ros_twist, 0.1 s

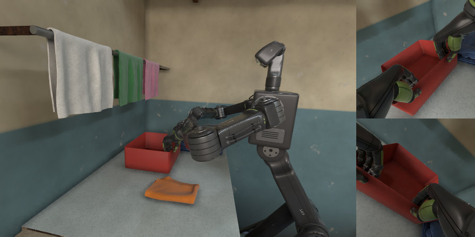R 508 -22 112, 5 4 -100, 98 20 6, 0, tips 15 38 124, 22 51 125, 4 52 125, -13 51 122, -28 52 109. L 479 123 111, 7 -30 -95, -97 18 -13, 0, tips 16 -39 124, 21 -55 125, 5 -49 124, -13 -47 122, -28 -49 109. Base. Camera 107 967 487, 37 -90 -21, -92 -39 4

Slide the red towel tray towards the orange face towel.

right_twist: {linear: {x: -0.104, y: -0.021, z: -0.007}, angular: {x: 0.00, y: 0.00, z: 0.00}}
right_gripper: {position: 0.000}
right_thumb: {thumb_x: 0.000, thumb_y: 0.000, thumb_z: 0.000}
right_index: {index_x: 0.000, index_y: 0.000, index_z: 0.000}
right_middle: {middle_x: 0.000, middle_y: 0.000, middle_z: 0.000}
right_ring: {ring_x: 0.000, ring_y: 0.000, ring_z: 0.000}
right_little: {little_x: 0.000, little_y: 0.000, little_z: 0.000}
left_twist: {linear: {x: -0.092, y: -0.019, z: 0.004}, angular: {x: 0.00, y: 0.00, z: 0.00}}
left_gripper: {position: 0.000}
left_thumb: {thumb_x: 0.000, thumb_y: 0.000, thumb_z: 0.000}
left_index: {index_x: 0.000, index_y: 0.000, index_z: 0.000}
left_middle: {middle_x: 0.000, middle_y: 0.000, middle_z: 0.000}
left_ring: {ring_x: 0.000, ring_y: 0.000, ring_z: 0.000}
left_little: {little_x: 0.000, little_y: 0.000, little_z: 0.000}
cmd_vel: {linear: {x: 0.000, y: 0.000}, angular: {z: 0.00}}
